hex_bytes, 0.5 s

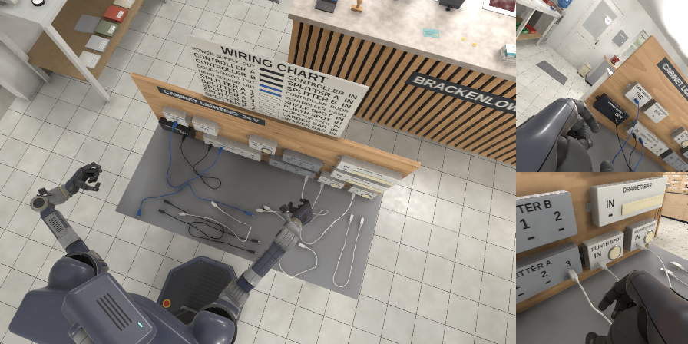R 169 1312 296, -20 78 60, 95 -1 32, 19, tips 15 23 124, 15 71 125, 6 44 74, -10 40 66, -21 39 59. L -626 1222 378, 99 14 1, 1 0 -100, 25, tips 16 -19 107, 17 -74 108, 6 -44 74, -10 -40 66, -21 -39 60. Base. Camera 1402, 0 95 31, 100 0 0

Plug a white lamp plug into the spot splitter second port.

80E56888CAEE81445BCC8800800800800800800800800800800800800800800800800800800800800800BE1800800800800800800800800800800800800800800800800800800
